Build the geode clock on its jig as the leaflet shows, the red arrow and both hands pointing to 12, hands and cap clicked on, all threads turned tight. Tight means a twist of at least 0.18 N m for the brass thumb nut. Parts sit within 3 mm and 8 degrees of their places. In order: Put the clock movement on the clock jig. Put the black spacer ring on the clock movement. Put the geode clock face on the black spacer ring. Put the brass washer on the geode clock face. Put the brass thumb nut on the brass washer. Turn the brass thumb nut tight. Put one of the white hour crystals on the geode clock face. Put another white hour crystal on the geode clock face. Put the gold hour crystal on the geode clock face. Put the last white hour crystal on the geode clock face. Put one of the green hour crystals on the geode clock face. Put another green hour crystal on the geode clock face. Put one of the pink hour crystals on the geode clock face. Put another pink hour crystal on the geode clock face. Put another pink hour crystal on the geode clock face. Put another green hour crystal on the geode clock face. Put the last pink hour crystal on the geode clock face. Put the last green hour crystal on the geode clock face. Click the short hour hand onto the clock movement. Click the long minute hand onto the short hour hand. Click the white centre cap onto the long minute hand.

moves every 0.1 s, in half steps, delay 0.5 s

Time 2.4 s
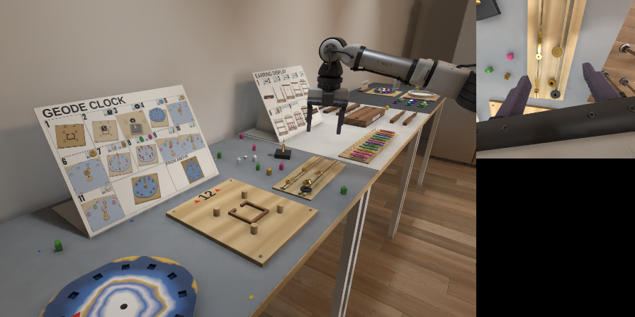C523 R564575476500600499597500477076e638531425

hold
B501500500
B509499500
B524497500
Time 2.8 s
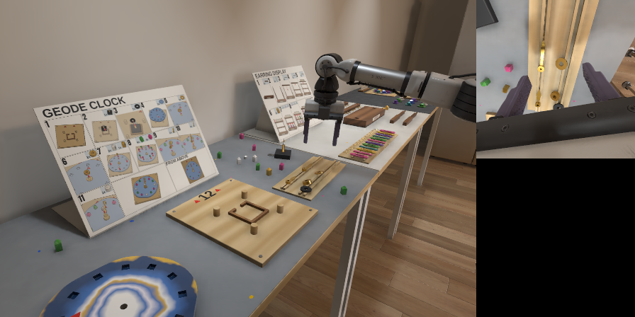C523 R563583478500600500597500477076e637536426

B540495500
B552494500
B559493500
B561493500
B557494500
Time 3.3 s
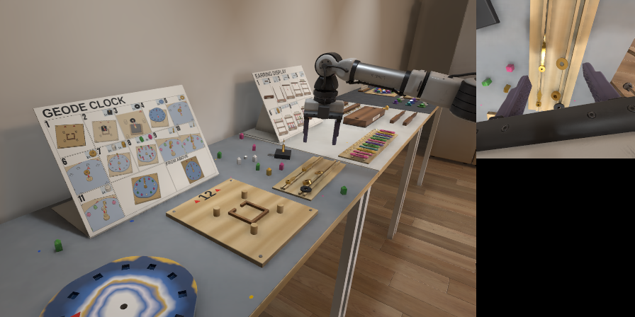C523 R563582480500600500597500477076e636536427

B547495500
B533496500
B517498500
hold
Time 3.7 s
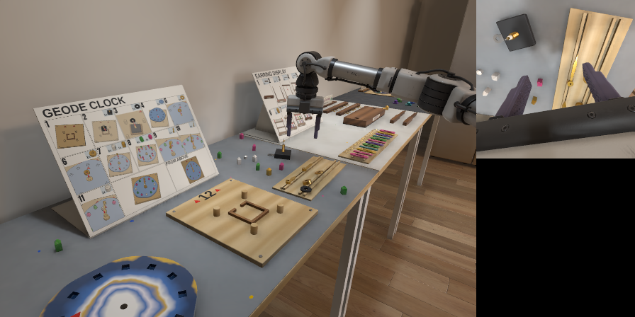C523 R551583498500600500597500477076e626536443

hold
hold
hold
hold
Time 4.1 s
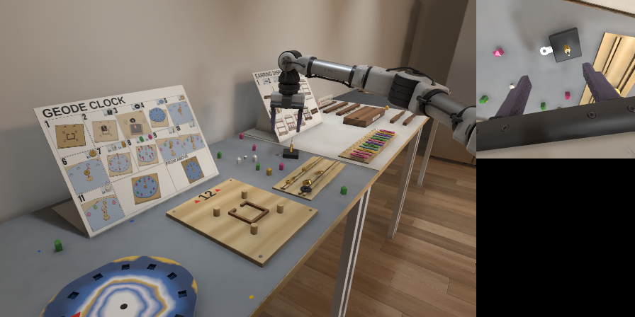C523 R541584513500600500597500477076e615536460

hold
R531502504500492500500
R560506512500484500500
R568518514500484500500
